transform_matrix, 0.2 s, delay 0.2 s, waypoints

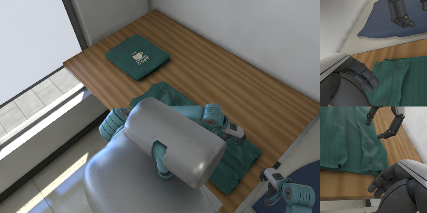R 430 -162 866, -2 -2 -100, 57 82 -3, 41, tips 15 19 124, 22 74 126, 4 75 126. L 465 53 884, -1 0 -100, -76 65 0, 40, tips 15 -19 124, 21 -74 125, 4 -74 125. Base. Camera -69 -198 1888, 34 49 -80, 78 -63 -6
right matrix: -0.824 0.567 -0.022 0.430 0.567 0.823 -0.020 -0.162 0.007 -0.029 -1.000 0.866; gripper: 0.041; thumb: 0.015 0.019 0.124; index: 0.022 0.074 0.126; middle: 0.004 0.075 0.126
left matrix: -0.651 -0.759 -0.007 0.465 -0.759 0.651 -0.001 0.053 0.005 0.004 -1.000 0.884; gripper: 0.040; thumb: 0.015 -0.019 0.124; index: 0.021 -0.074 0.125; middle: 0.004 -0.074 0.125
base: 0.000 0.000 0.000

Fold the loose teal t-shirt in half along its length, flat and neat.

right matrix: -0.943 0.332 -0.016 0.394 0.332 0.943 -0.016 -0.114 0.010 -0.020 -1.000 0.865; gripper: 0.040; index: 0.022 0.074 0.127
left matrix: -0.844 -0.536 0.001 0.486 -0.536 0.844 -0.004 0.029 0.001 -0.003 -1.000 0.876; thumb: 0.015 -0.020 0.124
